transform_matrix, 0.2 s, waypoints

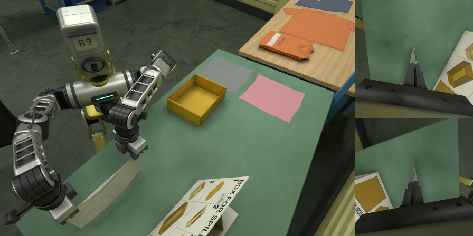R 586 -178 987, 0 0 -100, -90 -45 0, 2. L 475 43 989, 0 0 -100, 89 45 0, 2. Base. Camera 868 27 1622, -59 27 -76, 40 92 2
right matrix: 0.446 -0.895 -0.002 0.586 -0.895 -0.446 -0.002 -0.178 0.000 0.002 -1.000 0.987; gripper: 0.002
left matrix: -0.453 0.892 0.004 0.475 0.892 0.453 -0.003 0.043 -0.005 0.002 -1.000 0.989; gripper: 0.002
base: 0.000 0.000 0.000

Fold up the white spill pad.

right matrix: 0.460 -0.888 -0.001 0.585 -0.888 -0.460 -0.003 -0.178 0.002 0.002 -1.000 0.987; gripper: 0.000
left matrix: -0.446 0.895 -0.001 0.474 0.895 0.446 0.001 0.043 0.001 -0.001 -1.000 0.988; gripper: 0.000
